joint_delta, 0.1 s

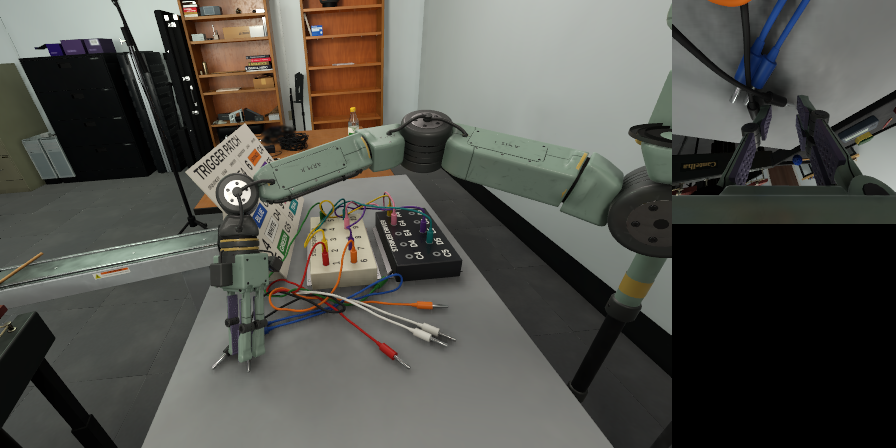R joints 27 101 -104 68 -42 70 143, 830 190 32, -13 54 -83, -90 30 33, 32. Torso joints 599. Base. Camera 579 494 447, 22 -84 -49, -97 -22 -6

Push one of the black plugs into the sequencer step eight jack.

R489496500471501514488500 B500500500
